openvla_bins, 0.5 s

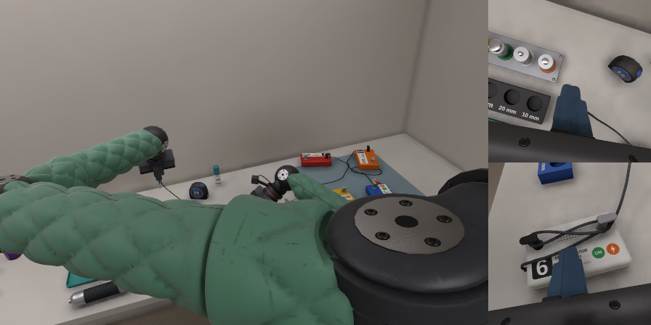R 4 201 1175, -69 71 14, -34 -49 80, 0. L -293 48 1164, -13 54 83, 94 -21 28, 0. Camera 845, -8 -84 -54

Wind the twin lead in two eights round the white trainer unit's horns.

128 128 128 128 128 128 0 130 118 59 128 125 129 0
